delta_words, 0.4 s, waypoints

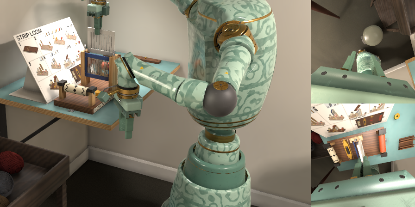R -213 472 1790, 0 100 0, 36 0 93, 4. L -49 617 1171, 0 100 0, -40 0 91, 43. Base. Camera 741, 3 40 91, 100 -7 0

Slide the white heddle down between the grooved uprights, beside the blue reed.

R right 1 down 51 near 1 tipaway 0 close 4 L right 0 B500500500
